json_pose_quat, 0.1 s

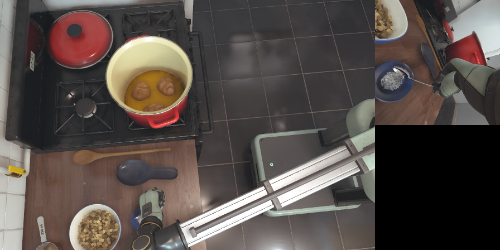R 815 128 71, -40 -17 -90, 34 -94 2, 0, tips 14 40 124, 23 51 125, 6 53 125, -11 43 56. Camera 739 177 1059, -4 -29 -96, -100 10 1
{"arm": {"position": [0.815, 0.128, 0.071], "rotation": [0.050, 0.961, 0.167, -0.216], "gripper": 0.000, "thumb": [0.014, 0.040, 0.124], "index": [0.023, 0.051, 0.125], "middle": [0.006, 0.053, 0.125], "ring": [-0.011, 0.043, 0.056]}}

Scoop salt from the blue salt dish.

{"arm": {"position": [0.816, 0.128, 0.063], "rotation": [0.096, 0.955, 0.192, -0.203], "thumb": [0.017, 0.057, 0.116], "index": [0.021, 0.040, 0.121], "middle": [0.006, 0.045, 0.121], "ring": [-0.010, 0.042, 0.056]}}
